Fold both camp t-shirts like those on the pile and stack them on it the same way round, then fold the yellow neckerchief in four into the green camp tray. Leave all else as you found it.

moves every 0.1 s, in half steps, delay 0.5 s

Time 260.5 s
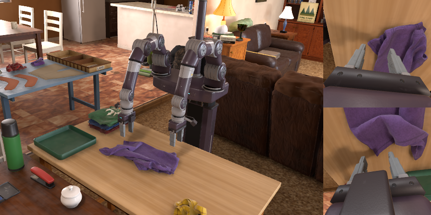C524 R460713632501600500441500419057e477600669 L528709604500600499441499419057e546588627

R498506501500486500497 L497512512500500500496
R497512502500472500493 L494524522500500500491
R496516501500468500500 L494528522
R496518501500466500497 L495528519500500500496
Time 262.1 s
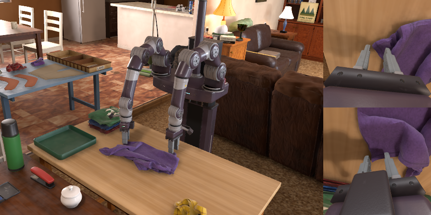C524 R458725632500600500489500401038e476610666 L526727612501600500441501419036e539601626

hold
hold
R501502502 L500502500
R501504502
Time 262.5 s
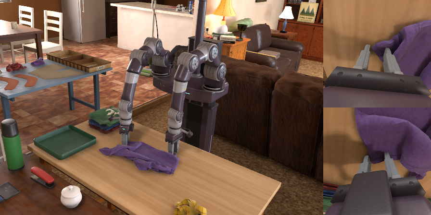C524 R458729632500600500489500401038e475613665 L526730612501600500441500419036e538605625

R501504502 L501502502
R501504502 L500502503
L500504503
L501504502
R501504502500500500494 L501504502500500500494
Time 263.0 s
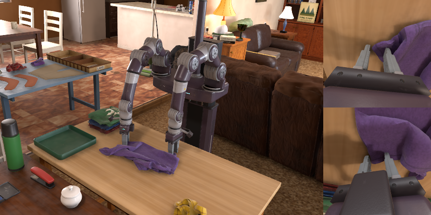C524 R458729632500600500489500401037e475613665 L526730612501600500441500419036e538605625

hold
hold
R501504504
R501504504502500499494 L502502503502500499494
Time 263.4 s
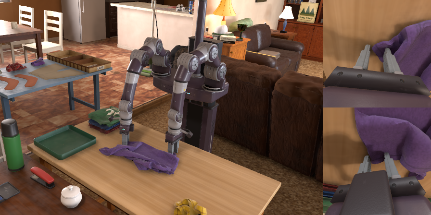C524 R458729632500600500489500401037e475613665 L526731612501600500441500419036e538606625

hold
hold
hold
R501504504500500500490 L502504503502500499494
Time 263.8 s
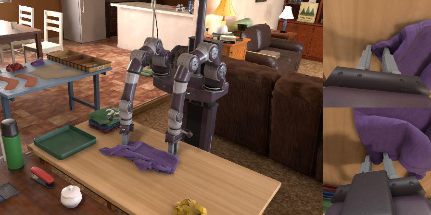C524 R458729632500600499489499401031e475613665 L526731612500600499441499419030e538606625

R501504504500500500490
R502504506503500500503
hold
R502506503502500499494 L504502505500500500492
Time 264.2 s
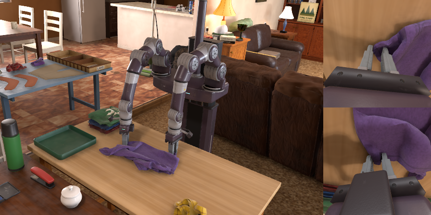C524 R458729632500600499489499401026e475613665 L526731612500600499441500419024e538606625

R502504503
R504504505502500499497
L502504503
R502504506500500500497
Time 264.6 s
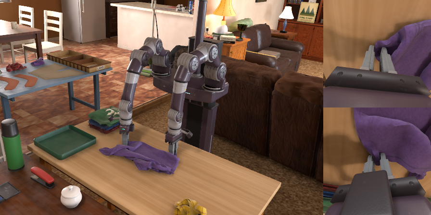C524 R458729632499600500489500401019e475613665 L526731612500600500441500419018e538606625

L502502503502500499497
hold
L502504503502502499503
R502506503502500499494 L502504503500502500495
